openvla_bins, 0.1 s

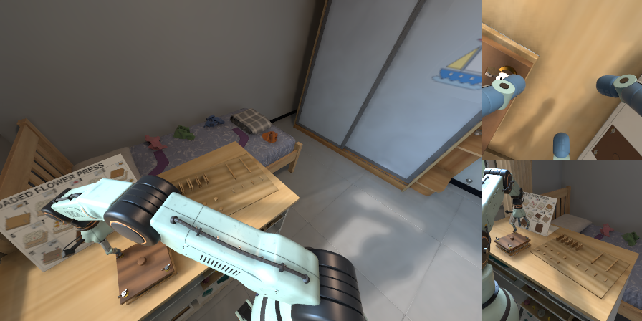R -487 309 646, 1 72 69, -56 -57 60, 75, tips 0 -47 146, 39 23 147, -39 22 147. Base. Camera 751, 0 -72 -70

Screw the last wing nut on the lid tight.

133 128 128 128 128 128 130 128 128 128 128 128 128 128 128 128 128 128 128
